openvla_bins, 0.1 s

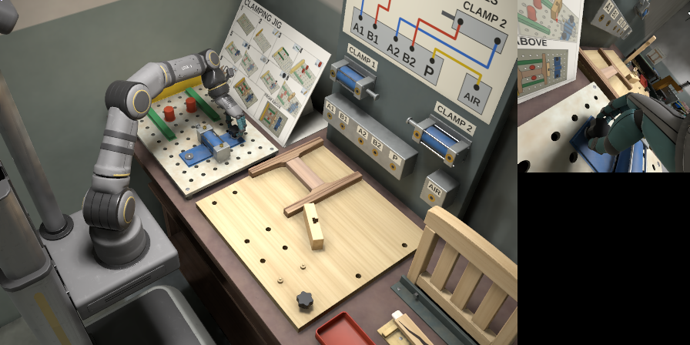R -70 -132 1543, 1 70 71, 65 54 -54, 32, tips 10 16 105, 20 59 106, 4 62 105. Base. Camera 1078, 0 -70 -71

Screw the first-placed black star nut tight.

128 126 126 128 129 128 106 128 127 128 128 129 128 128 129 128 128 128 128
